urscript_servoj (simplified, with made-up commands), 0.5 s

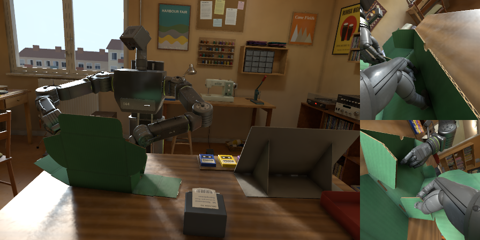R joints 75 43 -86 86 106 -43 -66, 588 -115 64, 33 9 -94, -1 100 9, 0, tips 11 33 104, 17 43 104, 2 42 105, -11 41 101, -24 41 92. L joints 71 34 -92 92 95 -46 -37, 492 24 1, 0 0 -100, -7 100 0, 30, tips 13 -10 91, 13 -68 91, 5 -36 63, -8 -34 56, -18 -33 50. Torso joints 654. Base. Camera 1424 346 494, -96 -8 -25, -10 99 6
right: servoj([1.3079, 0.7478, -1.5062, 1.4943, 1.8498, -0.7527, -1.1544])
right: rq_move(255)
right: set_thumb([0.011, 0.033, 0.104])
right: set_index([0.017, 0.043, 0.104])
right: set_middle([0.002, 0.042, 0.105])
right: set_ring([-0.011, 0.041, 0.101])
right: set_little([-0.024, 0.041, 0.092])
left: servoj([1.2390, 0.5908, -1.5971, 1.6023, 1.6598, -0.8110, -0.6429])
left: rq_move(160)
left: set_thumb([0.013, -0.010, 0.091])
left: set_index([0.013, -0.068, 0.091])
left: set_middle([0.005, -0.036, 0.063])
left: set_ring([-0.008, -0.034, 0.056])
left: set_little([-0.018, -0.033, 0.050])
set_torso([0.654])
set_base([0.000, 0.000, 0.0000])

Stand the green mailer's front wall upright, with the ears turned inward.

right: servoj([1.2812, 0.7604, -1.5120, 1.5178, 1.8317, -0.7247, -1.1635])
right: set_thumb([0.017, 0.061, 0.089])
right: set_index([0.017, 0.027, 0.095])
right: set_middle([0.004, 0.033, 0.100])
right: set_ring([-0.010, 0.037, 0.099])
right: set_little([-0.023, 0.040, 0.091])
left: servoj([1.2278, 0.5847, -1.5953, 1.5828, 1.6703, -0.8092, -0.6676])
left: rq_move(155)
left: set_thumb([0.010, -0.009, 0.091])
left: set_index([0.012, -0.070, 0.092])
left: set_little([-0.017, -0.032, 0.050])
